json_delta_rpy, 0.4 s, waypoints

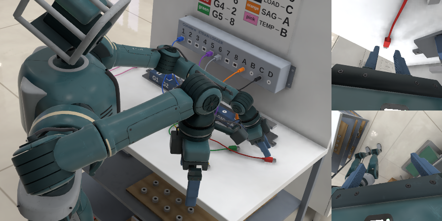R 311 -366 412, 0 0 -100, 0 -100 0, 110. L 677 198 47, 55 -12 -83, 21 98 0, 36. Base. Camera 171 -1109 1090, 9 82 -56, 100 -5 8

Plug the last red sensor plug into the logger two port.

{"right": {"position": {"x": 0.3, "y": -0.2, "z": -0.2}}, "left": {"position": {"x": 8.2, "y": -1.8, "z": -26.7}, "rotation": {"roll": 0.1, "pitch": 0.5, "yaw": 0.1}, "grip": 0.23}}
